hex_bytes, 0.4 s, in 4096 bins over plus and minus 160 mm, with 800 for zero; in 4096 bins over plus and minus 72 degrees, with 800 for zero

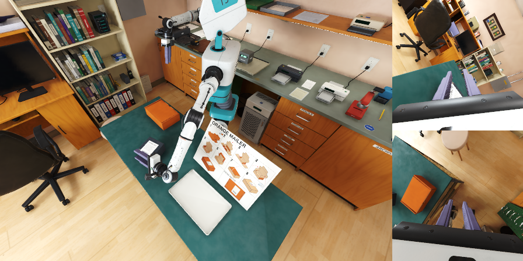R -235 641 1259, -12 98 -18, 31 21 93, 30. L -348 789 490, -80 15 58, 10 -92 38, 34. Base. Camera 920, -1 77 64, 100 2 0

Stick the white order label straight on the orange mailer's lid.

800800800800800800C3F7C577F81A800800800BC2800800800
